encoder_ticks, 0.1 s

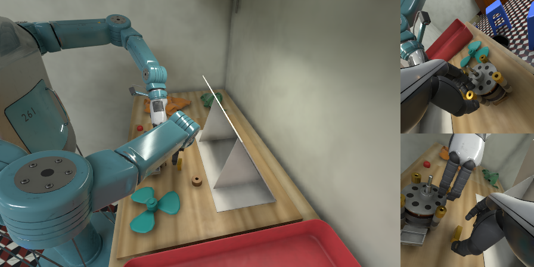R joints 80 30 -90 81 102 -48 -23, 507 -49 89, -19 8 -98, 38 92 0, 35, tips 15 12 124, 15 81 125, 6 44 74. L joints 100 29 -114 98 108 -33 -29, 453 31 112, 0 0 -100, -8 100 0, 23, tips 15 -28 124, 24 -66 125, 7 -66 125. Torso joints 314. Base. Camera 482 -548 547, 16 79 -60, 98 -20 1
2964,2385,1020,2966,3209,1506,1788,35,15,12,124,15,81,125,6,44,74,3183,2379,752,3166,3273,1671,1719,23,15,-28,124,24,-66,125,7,-66,125,314,0,0,2048

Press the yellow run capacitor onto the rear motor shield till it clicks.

2954,2338,1045,2890,3254,1451,1679,35,15,12,124,15,82,125,6,44,74,3183,2379,752,3166,3273,1671,1718,23,15,-28,124,24,-66,125,7,-67,125,314,0,0,2048
